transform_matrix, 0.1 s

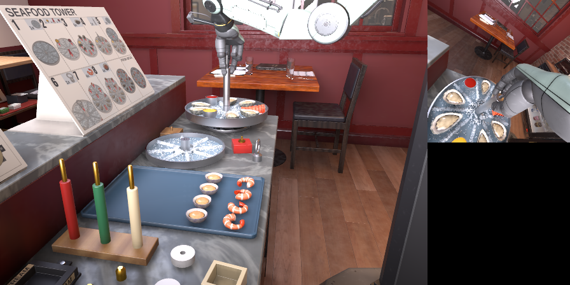R 306 -605 209, 1 -1 -100, -84 -55 0, 16, tips 19 39 149, 31 74 150, 8 75 150, -13 51 67. Base. Camera 959 430 404, -47 -81 -36, -86 50 0
matrix: 0.548 -0.837 0.007 0.306 -0.837 -0.548 -0.011 -0.605 0.013 0.000 -1.000 0.209; gripper: 0.016; thumb: 0.019 0.039 0.149; index: 0.031 0.074 0.150; middle: 0.008 0.075 0.150; ring: -0.013 0.051 0.067
base: 0.000 0.000 0.000

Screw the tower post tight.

matrix: 0.307 -0.952 0.002 0.306 -0.952 -0.307 0.000 -0.606 0.001 -0.002 -1.000 0.209; gripper: 0.001; thumb: 0.022 0.054 0.144; index: 0.029 0.069 0.148; middle: 0.008 0.069 0.147; ring: -0.013 0.052 0.067
